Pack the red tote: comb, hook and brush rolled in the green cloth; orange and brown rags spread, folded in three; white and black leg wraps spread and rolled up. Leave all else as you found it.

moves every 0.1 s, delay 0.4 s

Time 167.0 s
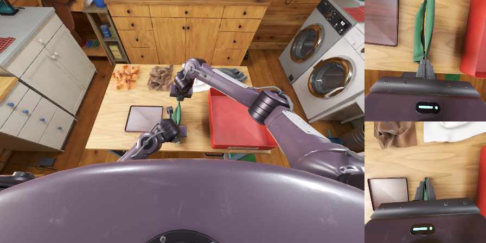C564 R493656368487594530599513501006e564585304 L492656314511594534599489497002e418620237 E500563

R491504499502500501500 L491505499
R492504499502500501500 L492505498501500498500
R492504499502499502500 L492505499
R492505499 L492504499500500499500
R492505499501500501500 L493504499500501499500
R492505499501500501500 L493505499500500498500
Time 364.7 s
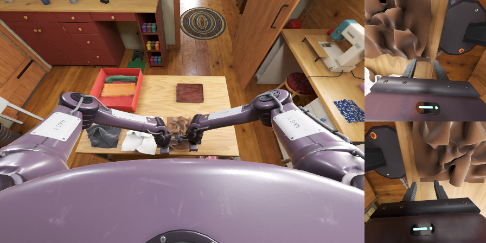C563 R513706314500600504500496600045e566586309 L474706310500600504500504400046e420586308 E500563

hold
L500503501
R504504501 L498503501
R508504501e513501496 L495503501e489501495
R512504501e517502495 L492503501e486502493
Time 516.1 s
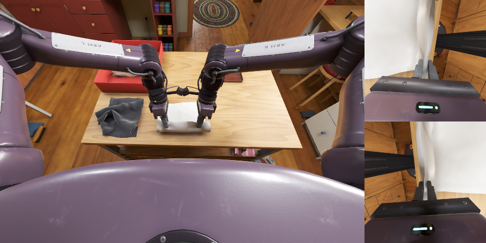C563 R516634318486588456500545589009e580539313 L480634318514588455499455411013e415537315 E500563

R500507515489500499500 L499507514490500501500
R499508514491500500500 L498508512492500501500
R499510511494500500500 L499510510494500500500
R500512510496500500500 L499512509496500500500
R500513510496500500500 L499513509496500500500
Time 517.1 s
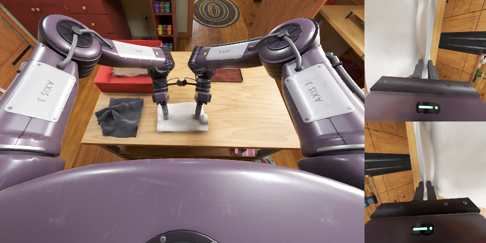C563 R515641329485572432500568573009e549549319 L479641329514572432499432427013e444548320 E500563

L500502503
hold
R500502503
R500500501499500500500 L500500501499500500500
R500497499 L500498498498500500500
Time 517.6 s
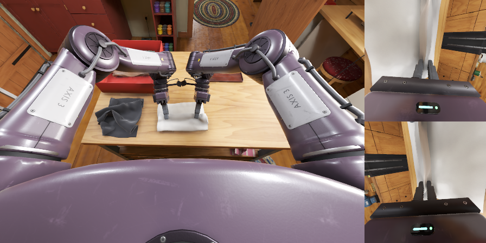C563 R515644331485571431501570571009e545551319 L479644330514571431499430429013e447550320 E500563

R500496498498500500500 L500497497
R500497496e514489501 L500497496498500501500
R500500493497500499500e516488501 L500499493497500501500
R500502491496500500500 L500502490496500500500
R500503489496500500500 L500503489496500500500
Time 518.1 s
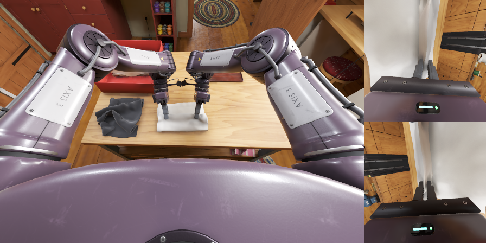C563 R515642330485570430501570571009e546550319 L479642329514570430499429430013e446548320 E500563

R500503490496500500500 L500503491496500500500
R501508493496500500500 L500508493496500500500
R500512496497500500500 L500512497497500500500
R500510500 L500510500
hold
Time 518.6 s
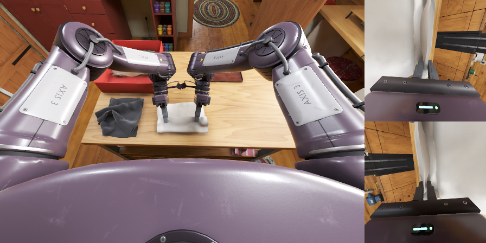C563 R515642324485567427501574567009e550548319 L479642323514566426500426433013e444549320 E500563

hold
hold
R500502503 L500502504500500500500
R500500507501500500500 L500501507502500500500
R500499511503500500500 L500499511503500500500
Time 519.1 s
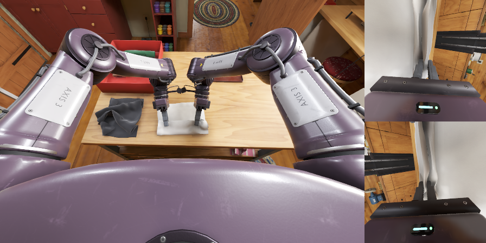C563 R515645322485564425500576565009e549551319 L479645321514564424499424436013e445551320 E500563

R500498513504500500500 L500498513504500500500
R500498512504500500506 L500499512504500500510
R500499507 L500499507503500500500
R500500502501500499521 L500499502502500500517
R500499500 L500499500
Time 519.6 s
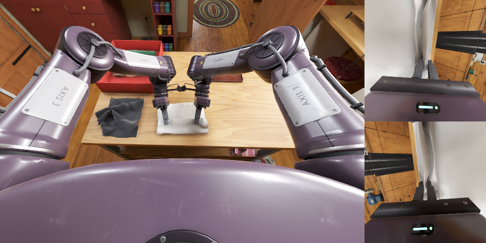C563 R515643325485568428500573568009e550549319 L479643324514567427499427432013e444549320 E500563

R500499500501500500500 L500499500
L500501501500500501500
hold
hold
R500501503500500500504 L500501503500500500504
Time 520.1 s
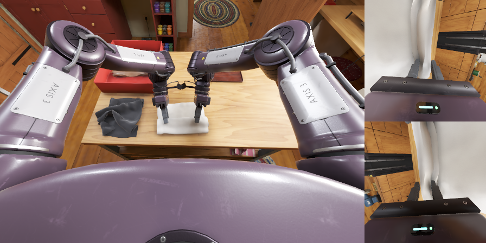C563 R515642325485570430501571571030e553547319 L479642324514570430499429429030e440548320 E500563

R500499506504500500500 L500498507504500500500
R500496511508500500507 L500495512508500500507
R500493513509500500500 L500494515509500500500
R500493512509500500503 L500494515509500500503
R500494513510500500500 L500494514510500500500
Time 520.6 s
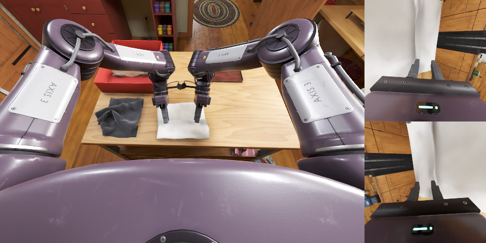C563 R515641325485572432500568573034e555546319 L479641325513572432499431427030e438546320 E500563

R500495512510500500512 L500494513510500500512
R500497504511500500500 L499497505511500500500
R500499496513500500512 L500499497513500500512
R500499494514500500500 L500499494514500500500
R500498494514500500512 L500498494515500500512e467487487
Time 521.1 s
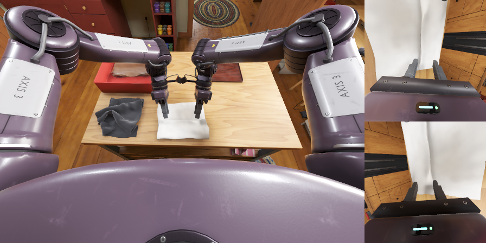C563 R515637331486584447500553585052e564541318 L479637332513584447499446416052e430541319 E500563

R500499494514500500500 L500499494514500500500
R500499494514500500512 L500499493514500500512
R499498494514500500500 L500499494514500500500
R500498493514500500512 L501498494514500500512
R500498494514500500500e516489490 L500498493514500500500
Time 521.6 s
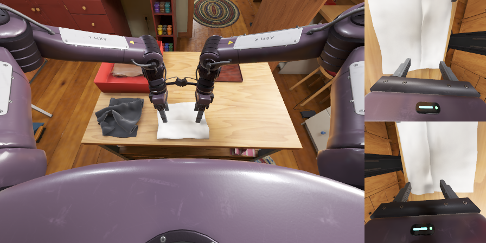C563 R515635328486595471501529596076e580537313 L479635329513595471499471404076e414536314 E500563

R500499494513500500500 L500498494513500500500
R500500497508500500500 L500499497508500500500
R500501500
R500502502500500500500
L500503502
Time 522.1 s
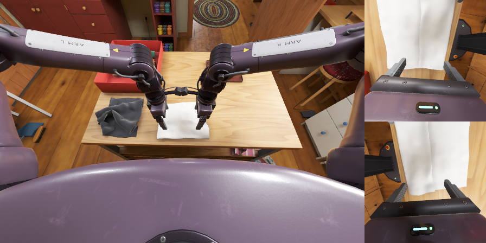C563 R515633324486599498501502600100e588533309 L479633324514599498499498400100e406533310 E500563

hold
hold
R500501500
hold
L501501501
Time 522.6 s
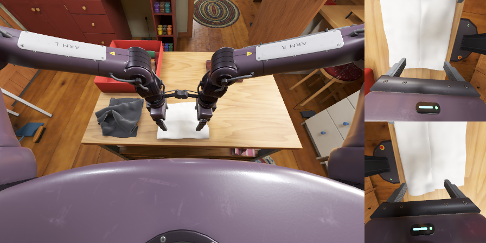C563 R515633324486599500501500600100e588533308 L479633324514599500499500400100e405533309 E500563

hold
hold
L500502501
R500505499502500500494 L500505498502500500494
R500511495505500500500 L500511493505500499500
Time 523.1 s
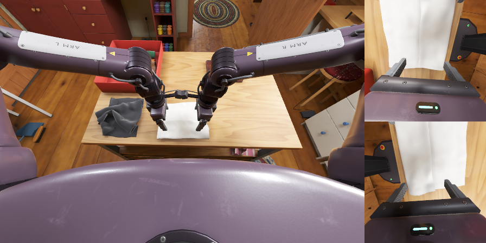C563 R515633324486599500501500600100e588533309 L479633324514599500499500400100e405533309 E500563

R499514492506500500500 L500514490507500499500
R499515491507500500500 L500515489507500500500
R500515491508500500500 L500515490507500500494e501502501
R500515491507500500494 L501516490507500500500
R500515494505500500500 L501515492506500500494
R500514499503500500494 L500513497
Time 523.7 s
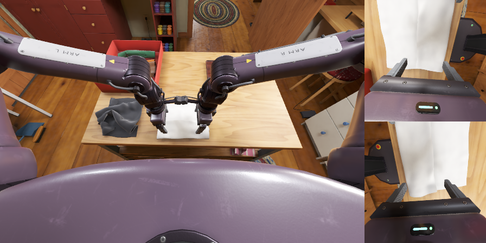C563 R515637321486599508501492600095e589535309 L479637320515599508499508400094e404536309 E500563

R500512502 L499512502500500500494
R500512502500500500494 L499512503
R500512502 L500512502500500500494
R500512502500500500494e499503501 L500512502
R500510502e498499501 L500510501500500500494
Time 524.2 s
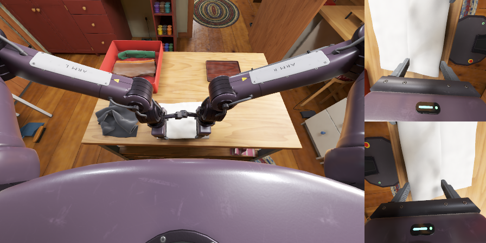C563 R515644317486597518501482598082e588540311 L479644316515597517499518402076e405540311 E500563

R501505502500500500494e499497500 L500508500
Re502500499 L500504501500500500494
R500503502500500500494
L500504502501500501494
R500503502501500500494
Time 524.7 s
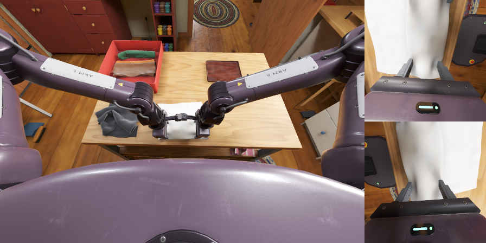C563 R515649318486597518501482598064e587542311 L479649317515597517499517402064e406542312 E500563

L500503502501500500494
R501503501501500500494
L500504502501500500494
R500503502501500500494
L500503502501500500494
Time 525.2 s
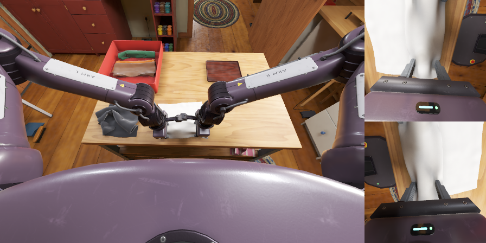C563 R514649318486597518501482598052e587543311 L479649316514597518499518402046e406543312 E500563

R501503502500500500494
L499504502501500500494
R500504502501500500494
L499504502500500500494
R501504501501500500494
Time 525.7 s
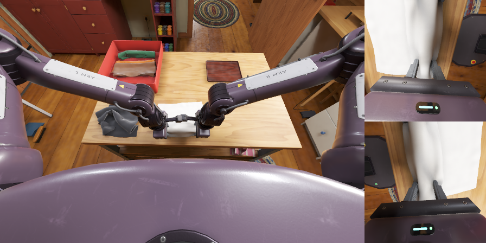C563 R515649318486597520501480598035e587543311 L479649317514597519499519402034e406543312 E500563

L499504502501500501494
R501503501500500499494
L499504501500500501494
R500504501499500500494
hold
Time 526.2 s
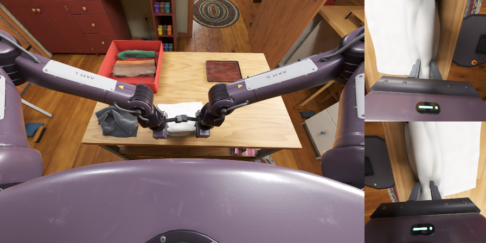C563 R515650318485597521501479598024e587543311 L479649317515597520499520402021e406543312 E500563

R501503501
L499504501499500500494
R501504501500500499494
hold
hold
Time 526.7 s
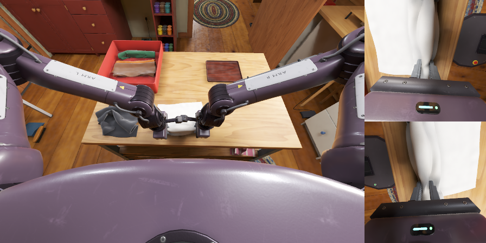C563 R514650318485597521501479598019e587543311 L479649317514597521499521402019e406543312 E500563

R501497500495500500500 L499498500495500501494
R501491499490500500500 L499492499490500501500
R500489499488500500504e502487497 L499489499488500500504
R500488498488500500500 L500488498488500500500e498487497
R500490497488500499504 L500490498488500500500
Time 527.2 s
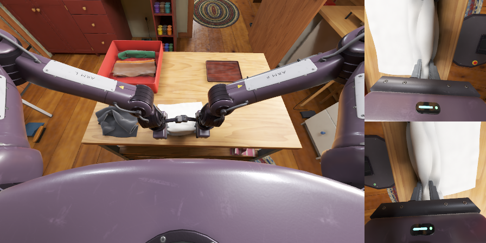C563 R515649318486597520500480598018e587542311 L479649317515597520499520402017e406542312 E500563

R500493498488500499500 L500493498488500500500
R500494498488500500500 L500495498488500500500
R500494498488500500500 L500494498487501500500
R500495497488500500504 L500494498487501500500
R500495497488500500504 L500494498488500500504
